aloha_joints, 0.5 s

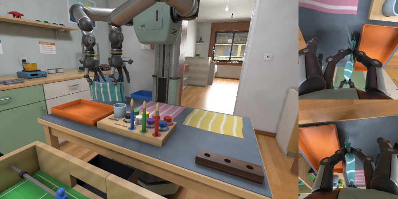R joints 92 36 -114 108 -67 -6 -28, 472 -174 139, 0 1 -100, -99 -16 -1, 1, tips 0 -10 146, 23 77 145, 0 8 148, -23 87 141. L joints 92 10 -111 104 -70 -4 13, 431 5 154, 1 0 -100, 99 17 1, 0, tips 0 19 144, 23 -78 145, 0 2 144, -23 -77 145. Torso joints 848. Base. Camera 1027 662 318, -77 -56 -29, -59 80 2
[1.609, 0.179, -1.934, 1.822, -1.219, -0.061, 0.227, 0.00, 0.000, 0.019, 0.144, 0.023, -0.078, 0.145, 0.000, 0.002, 0.144, -0.023, -0.077, 0.145, 1.605, 0.626, -1.990, 1.889, -1.174, -0.101, -0.491, 0.00, 0.000, -0.010, 0.146, 0.023, 0.077, 0.145, 0.000, 0.008, 0.148, -0.023, 0.087, 0.141, 0.848, 0.000, 0.000, 0.000]

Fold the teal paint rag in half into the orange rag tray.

[1.623, 0.190, -1.933, 1.744, -1.216, -0.022, 0.143, 0.00, 0.000, 0.007, 0.139, 0.023, -0.078, 0.145, 0.000, 0.019, 0.133, -0.023, -0.078, 0.145, 1.610, 0.585, -1.976, 1.790, -1.179, -0.057, -0.540, 0.00, 0.000, 0.009, 0.136, 0.023, 0.077, 0.145, 0.000, -0.020, 0.132, -0.023, 0.088, 0.139, 0.848, 0.000, 0.000, 0.000]
